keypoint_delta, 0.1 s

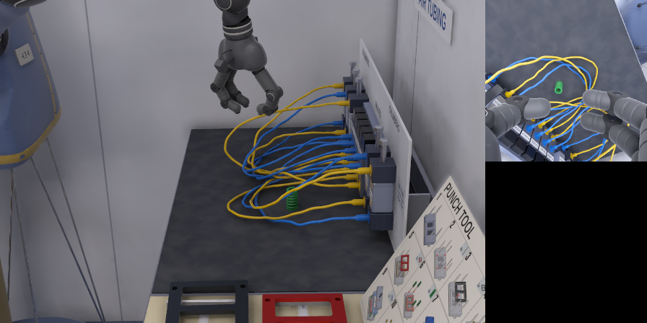R 3 541 1511, 12 98 14, -78 1 62, 36, tips 0 -30 158, 15 28 160, -15 28 160. Base. Camera 821, -1 40 92, 100 3 0

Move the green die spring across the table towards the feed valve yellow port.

R479491482502500492497501501t500500500i500500500m500501500 B500500500
